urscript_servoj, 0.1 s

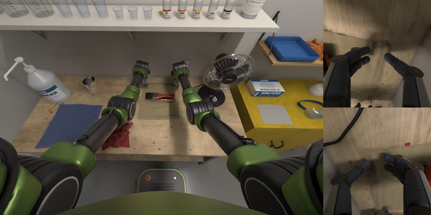R joints -10 46 44 -11 -51 -163, 785 -114 934, 0 0 -100, -100 6 0, 28, tips 0 -23 145, 12 22 147, -12 22 147. L joints -9 49 38 -11 -47 -164, 802 128 934, 3 1 -100, 100 5 3, 28, tips 0 23 146, 12 -22 146, -12 -22 146. Torso joints 686. Base. Head 0 58. Camera 105 0 1677, 53 0 -85, 0 -100 0
servoj([-0.1740, 0.8089, 0.7662, -0.1888, -0.8962, -2.8446]) # right
rq_move(198) # right
set_thumb([0.000, -0.023, 0.145]) # right
set_index([0.012, 0.022, 0.147]) # right
set_middle([-0.012, 0.022, 0.147]) # right
servoj([-0.1515, 0.8577, 0.6666, -0.1868, -0.8121, -2.8656]) # left
rq_move(198) # left
set_thumb([0.000, 0.023, 0.146]) # left
set_index([0.012, -0.022, 0.146]) # left
set_middle([-0.012, -0.022, 0.146]) # left
set_torso([0.686])
set_base([0.000, 0.000, 0.0000])
set_head([0.0008, 1.0127])

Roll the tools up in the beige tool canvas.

servoj([-0.1710, 0.8166, 0.7282, -0.1915, -0.8663, -2.8402]) # right
set_thumb([0.000, -0.024, 0.145]) # right
servoj([-0.1497, 0.8788, 0.6036, -0.1894, -0.7801, -2.8599]) # left
rq_move(197) # left
set_middle([-0.012, -0.022, 0.147]) # left
set_base([0.000, 0.000, -0.0003])
